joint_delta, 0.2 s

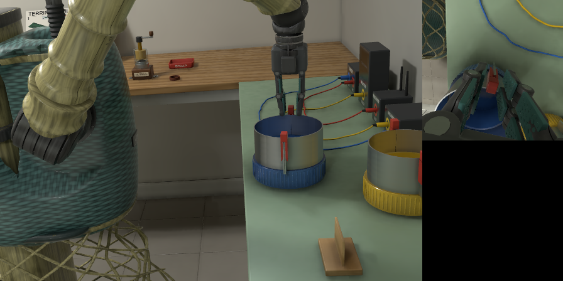R joints 146 25 46 116 -46 -63 -22, 602 -47 141, 0 0 -100, 99 -14 0, 26. Torso joints 449. Camera 516 -1275 537, -9 93 -36, 100 6 -8

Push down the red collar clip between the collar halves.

R506501504495508490496534
